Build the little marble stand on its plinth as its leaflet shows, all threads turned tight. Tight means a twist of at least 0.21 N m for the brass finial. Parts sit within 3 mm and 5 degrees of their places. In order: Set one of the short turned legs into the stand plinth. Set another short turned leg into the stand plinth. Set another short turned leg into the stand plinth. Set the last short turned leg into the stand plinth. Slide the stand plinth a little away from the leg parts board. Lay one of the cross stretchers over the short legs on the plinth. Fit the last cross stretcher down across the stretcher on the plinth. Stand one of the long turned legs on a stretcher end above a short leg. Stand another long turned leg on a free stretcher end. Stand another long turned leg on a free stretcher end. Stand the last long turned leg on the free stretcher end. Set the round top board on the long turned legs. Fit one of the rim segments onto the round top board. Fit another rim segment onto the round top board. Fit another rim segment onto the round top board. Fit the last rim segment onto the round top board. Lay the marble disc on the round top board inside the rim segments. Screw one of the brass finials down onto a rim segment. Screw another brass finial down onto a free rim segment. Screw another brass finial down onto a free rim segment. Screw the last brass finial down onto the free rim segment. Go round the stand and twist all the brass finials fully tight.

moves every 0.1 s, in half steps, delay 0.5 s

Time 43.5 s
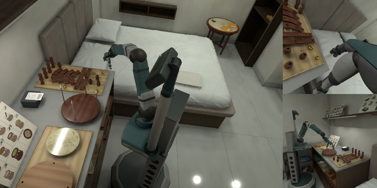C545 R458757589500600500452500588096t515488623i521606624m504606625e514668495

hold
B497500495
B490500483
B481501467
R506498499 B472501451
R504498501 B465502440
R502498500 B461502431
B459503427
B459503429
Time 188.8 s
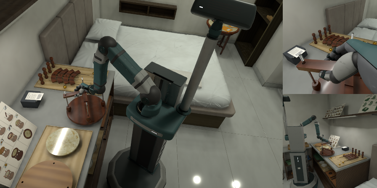C545 R412770502431569481476503597000t518545619i522555623m506554620e469648478

hold
Rt501514493i498487495m499494498
R502500500
R500500500t500510496i498489496m499497499
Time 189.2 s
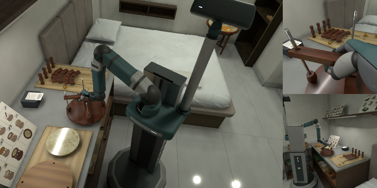C545 R412784502430569481476503597000t517546619i523554624m506552620e464662481

Rt501511496
Rt500505499i498494498m500502501
Rt499489503i499507501m501513504
Rt498474504i500518501m501522504
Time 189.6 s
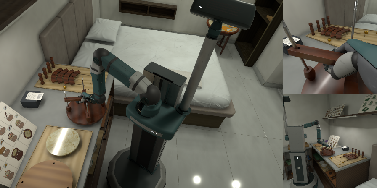C545 R412787502430569481476503597000t517547619i524553624m506549621e463664481

Rt499473504i500519501m501519503
Rt499478502i499516500m501517501
Rt500490500i499510500
Rt500496500
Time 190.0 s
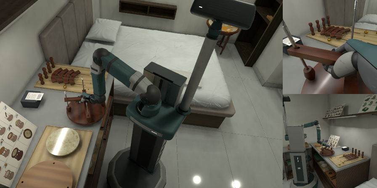C545 R412787502430569481476503597000t517546621i525553625m505552622e463664481

hold
hold
hold
hold
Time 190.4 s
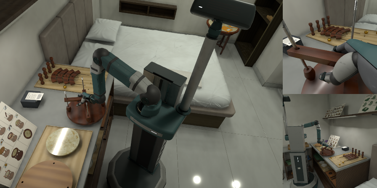C545 R412787502430569481476503597041t515518624i524573625m507575625e463664481

R500490500
R500478500
R500460500
R502446500
R500436500
R498438498
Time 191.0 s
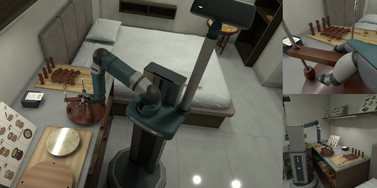C545 R412786502430569481476503597044t515517624i524576625m507577625e463664481

R489452491503494494500
R480468485507488489500
R473484481508484485500
R473494481508482485500
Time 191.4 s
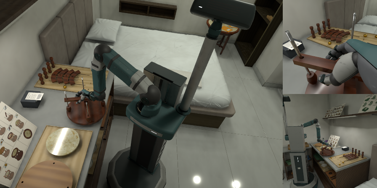C545 R412776502430569481476503597044t515517624i524576625m507577625e467654479

R480500487507486489500
R487500492503492494500
R493500495501496496500
hold
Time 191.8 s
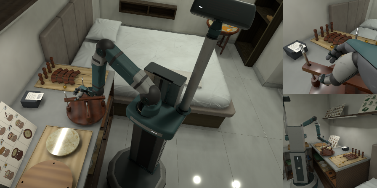C545 R409769500437574479469501595044t515517624i524576625m507577625e469646475

hold
Rt500506500i500495500m500495500
hold
Ri500495500m500495500
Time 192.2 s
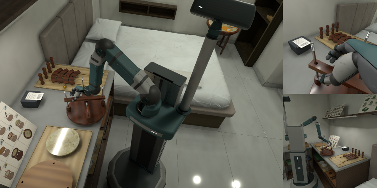C545 R406769498443579477463500593044t515517624i524576625m507577625e469644473

Rt500504500i500495500m500495500
Rt500504500i500495500m500495500
Ri500495500m500495500
Rt500504500i500495500m500495500
Rt500504500i500495500m500495500
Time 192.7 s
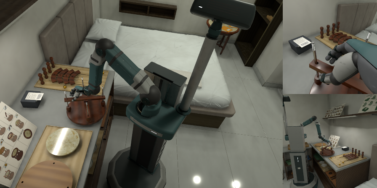C545 R406769498443579477462500593034t515522624i524571625m507572625e469644473

Rt500504500i500495500m500495500
Rt500504500i500495500m500495500
Rt500504500i500495500m500495500
Rt499504500i500495500m500495500
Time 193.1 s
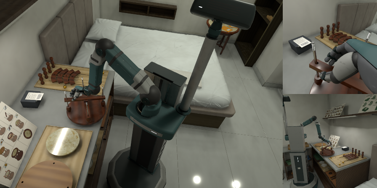C545 R406769498443579477462500593026t515526624i524566625m507567625e469644473

Rt499505500
Rt500505500
Rt500502499i500498499m500498499
Rt501506498i499497499m499496499
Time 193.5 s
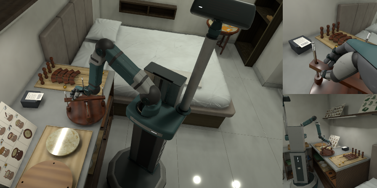C545 R406769498443579477462500593015t516530624i524560626m507561625e469644473

Rt500501500i500501500m499500500
Ri500501501m500501501
hold
hold
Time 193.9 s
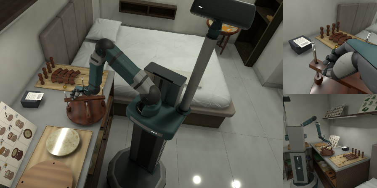C545 R406769498443579477462500593006t515536624i524556626m507557625e469644473

hold
hold
R500504500
R500508500
R500510500
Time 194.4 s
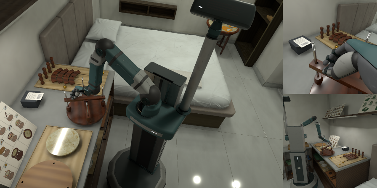C545 R406769498443579477462500593004t515537624i524556626m506556626e469644473

R500510500
R502512500
R502516498m500501500
R502520498
R502522498
R504526497m499502502
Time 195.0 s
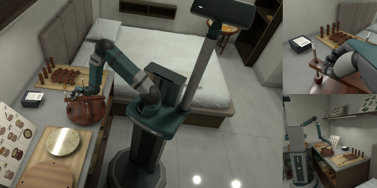C545 R406770498443579477462500593004t515537624i524556626m507556625e468646474

R500500500500500500500m499503503
Rm499504505
Rm499504504
Rm500504503
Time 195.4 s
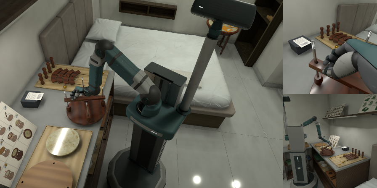C545 R405771498442578477462499593003t515537624i524556626m507555623e468647474

hold
hold
R498508498m500505502
R498512498m501505503
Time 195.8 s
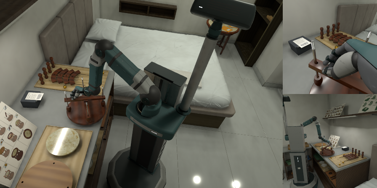C545 R405770498442578478462498593003t515537624i524556626m506555624e468646474

R498514498
R500518498m501506503
R497522496
R499526496m500508504
R499528496
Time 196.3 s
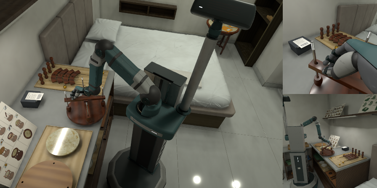C545 R406770498442578478462498593003t515537624i524556626m506555625e468647474

R501532496m500510506
R501536494
R501540494m500512508
R503542494m500513508
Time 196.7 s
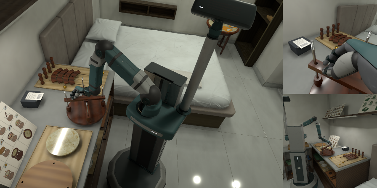C545 R405771499441578478462497593003t515537624i524556626m507553623e467648474

R496502501500500500500m499515509
Rt500501500m499516510
Rm499515508
R500510498498500498500
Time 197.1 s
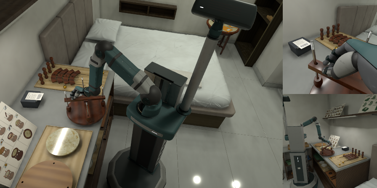C545 R405771499440577479463496593002t515537624i524556626m506552621e467648475

Rm500510504
hold
R498510498m500509503
R498506498m500508503
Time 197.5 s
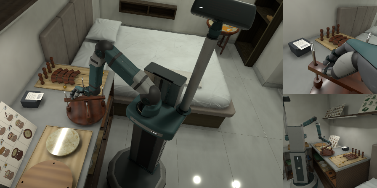C545 R405770500440577479463496593005t515537624i524556626m506558627e468647475

R497502496
R497498494497500496500m501507502
R499498492495500495500m501504501
R501498490m501501500
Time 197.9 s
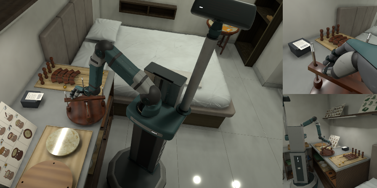C545 R405770499440577479463496593005t515537624i524556626m506558627e468647475

R501500492497498496500m500494497
Rm500492497
Rm499493497
hold
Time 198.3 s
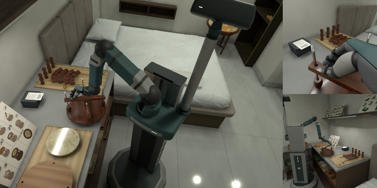C545 R405770499441578478462498593008t515537624i524556626m506564629e468646474

hold
hold
R500504500
R500508500
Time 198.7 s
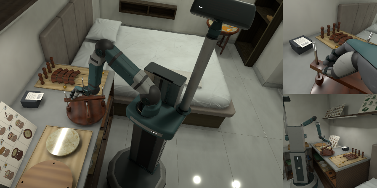C545 R405770497443579477462500592005t515537624i524556626m507559627e468645473

R500510498
R499510496
R497514494
R497518492
R497520492m501501502
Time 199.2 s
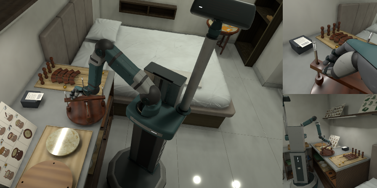C545 R405770497443579477462500592004t515537624i524556626m506556625e468646473

R497524490500498498500m501502502
R496526488
R496530486m500503504
R494532485m500504505
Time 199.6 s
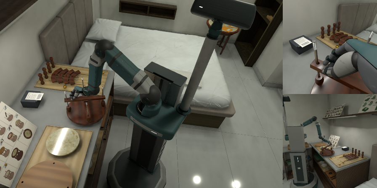C545 R404771498443579477462499592003t515537624i524556626m506555624e467647474

R494536483495498497500
R493540481m500505506
R494502499500500500500m500505507
R496502499
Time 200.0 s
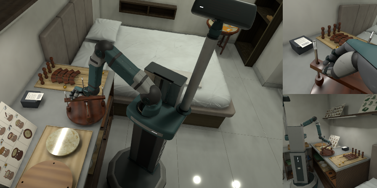C545 R404771498442579477461498592003t515537625i524556626m507555622e467648474

Rm499507507
hold
R497512496m499507504
hold
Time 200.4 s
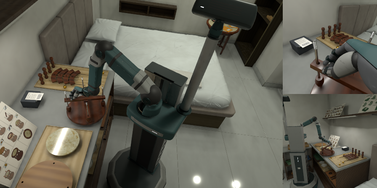C545 R404771498442578477461498592003t515537625i524556626m507554621e467647474

Rm500507502
R497518494
R497524492m500508502
R497528490
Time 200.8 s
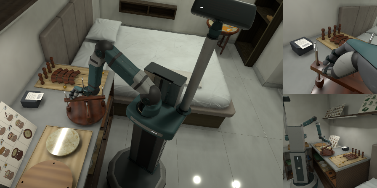C545 R404770498442578478461497592003t515537625i524556626m506555627e467647474

R496532488497498496500
R496536488m500508505
R498538486497498496500
R498540484
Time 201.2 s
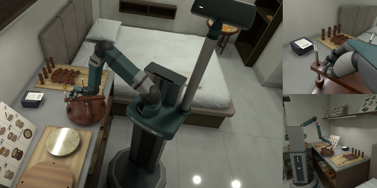C545 R403770498441578478461497592003t515537625i524556626m506555625e467647474

R498542484m500509507
R496544484
Rm500509508
R496544482
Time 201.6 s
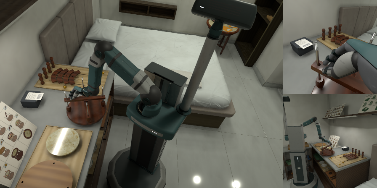C545 R403771498441578478460496592003t515537625i524556626m506555623e466648474

Rm499510509
hold
Rm499511510
R496546482
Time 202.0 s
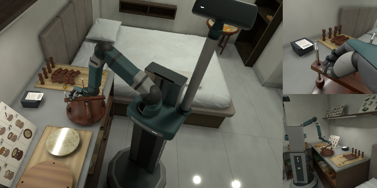C545 R403771498441578479460495592003t515537625i524556626m507555622e466649474

Rm499511509
hold
hold
hold
R495548480
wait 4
Rm499512509
hold
hold
Rm498512508
R493550481m498513508
hold
hold
hold
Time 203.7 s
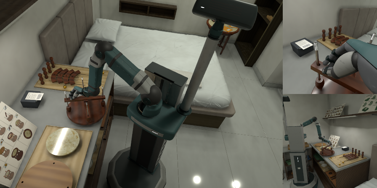C545 R403771498440577479460494591003t515537625i524556626m506555624e466649474

Rm499514508
hold
hold
hold
hold
R494550483m499514508
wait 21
Rm499515509
hold
hold
hold
hold
hold
hold
hold
hold
hold
hold
hold
R496544484
R496536486493500493500
R499522490491502493500m499515508
R499512492
R501504492493502495500
R503498492
R502500488m500510503
R502502486498498500500m500507502
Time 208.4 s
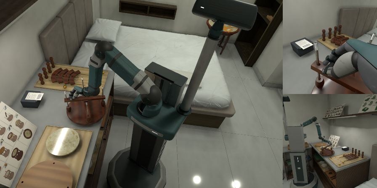C545 R404770498441578478460496592004t515537625i524556626m506556626e467647474

R500504488m500503501
Rm500498499
Rm500495498
Rm500492497
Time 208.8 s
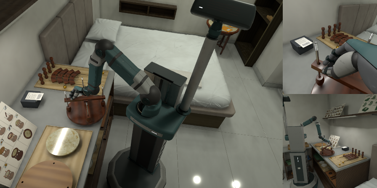C545 R405769496443579476461499592009t515537625i524556626m506566631e468645473

R499504494m500490496
R499506496m500489495
R500510498m500491495
R498512498m500494496
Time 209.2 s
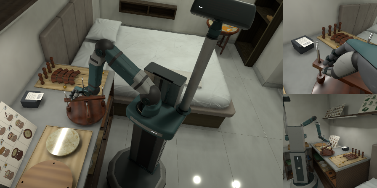C545 R405769495443579476461500592010t515537624i524556626m506569632e468645472

R497512496m500496497
R499514496
R499516494
R499520494500498498500m500499501
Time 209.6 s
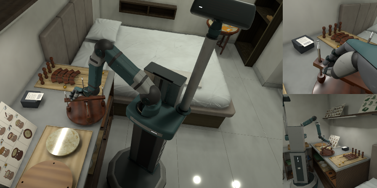C545 R405770495443579476461500592005t515537624i524556626m506558627e468645472

R499522492m500500502
R499526492
R499528490m500502504
R499532490
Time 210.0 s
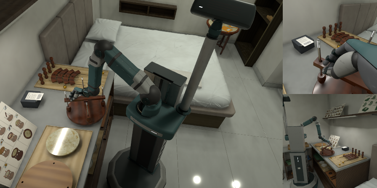C545 R404771495443578476460499592003t515537625i524556626m506554623e467646472

R498536488
R500538486m500504506
R500542484m500505507
R496502501500500500500m500506508
